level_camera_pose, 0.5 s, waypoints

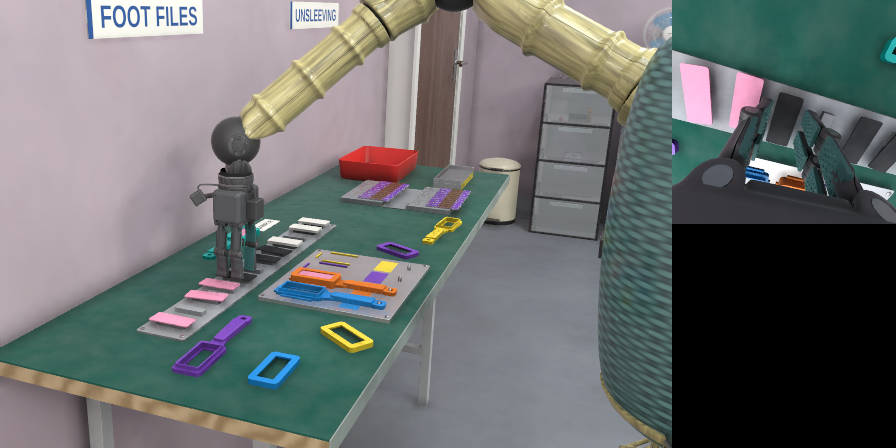R -173 465 1260, -1 100 0, 35 1 94, 39. Camera 503, 1 29 96, 100 -3 0
R457616565499600500535501594039

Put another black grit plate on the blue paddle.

R457619565
